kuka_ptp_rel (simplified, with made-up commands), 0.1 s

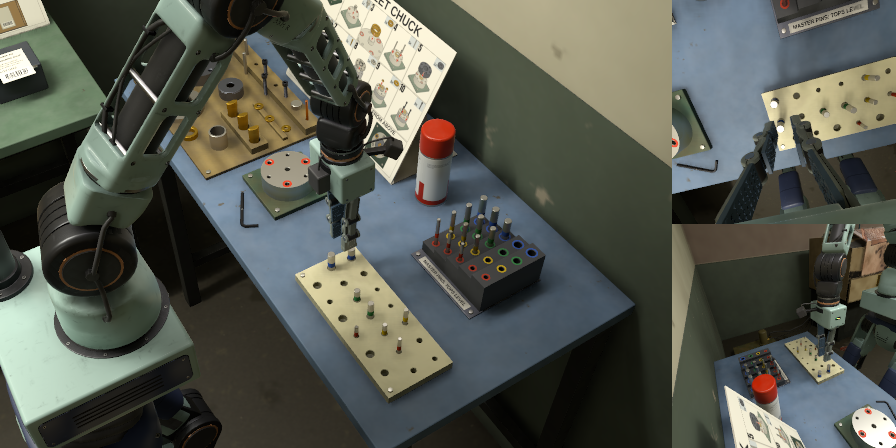R joints 14 30 25 125 -25 29 29, 421 53 92, 2 1 -100, 0 -100 -1, 22. Torso joints 400. Base. Camera -52 -704 1080, 35 58 -74, 85 -52 -1

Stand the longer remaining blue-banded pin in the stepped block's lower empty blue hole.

PTP_REL {A1 -1.87, A2 1.59, A3 -1.74, A4 0.41, A5 -1.36, A6 -2.15, A7 1.69}
